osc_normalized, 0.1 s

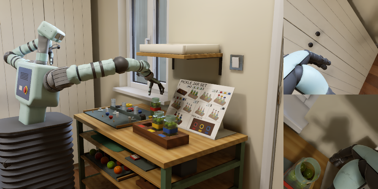R 707 -265 172, -1 -1 -100, 96 -27 -1, 74, tips 12 -4 105, 18 83 106, 3 82 105. L 306 469 345, 0 -1 -100, -41 -91 1, 81, tips 13 10 103, 18 -89 104, 3 -90 105. Base. Camera -529 -1642 525, 62 76 -19, 78 -63 -1

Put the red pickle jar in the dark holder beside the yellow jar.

[0.030, 0.036, -0.012, -0.003, -0.004, 0.016, -0.83, 0.000, 0.000, 0.000, 0.000, 0.000, 0.000, 0.000, 0.000, 0.000, -0.002, 0.003, -0.001, 0.000, 0.000, 0.000, -1.00, 0.000, 0.000, 0.000, 0.000, 0.000, 0.000, 0.000, 0.000, 0.000, 0.000, 0.000, 0.000]
